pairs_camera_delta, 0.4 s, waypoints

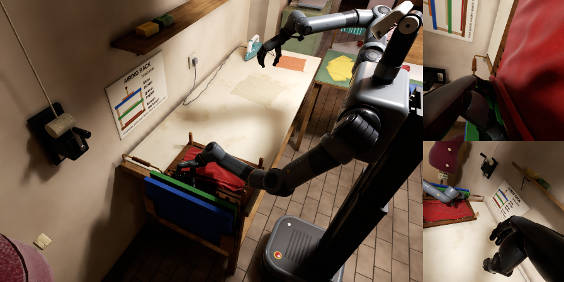R 279 -377 1305, -1 72 69, -99 8 -9, 40, tips 17 19 124, 26 75 125, 6 75 125, -15 75 121. L -138 193 1254, -30 94 15, 92 33 -22, 71, tips 18 13 121, 29 -105 124, 6 -44 75, -13 -40 67. Base. Camera 1885, 0 -72 -69

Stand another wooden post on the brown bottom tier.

R: position x=+0 y=+0 z=+0 grip=+1 thumb thumb_x=+0 thumb_y=+0 thumb_z=+0 index index_x=+0 index_y=+0 index_z=+0 ring ring_x=+0 ring_y=+0 ring_z=+0 | L: position x=+9 y=+4 z=-3 rotation rx=-0.1 ry=+0.0 rz=-0.1 grip=-1 thumb thumb_x=-1 thumb_y=+0 thumb_z=+0 index index_x=+0 index_y=+0 index_z=+0 middle middle_x=+0 middle_y=+0 middle_z=-1 ring ring_x=+0 ring_y=+0 ring_z=+0 | base forward=+0 left=+0 turn_left=+0.0
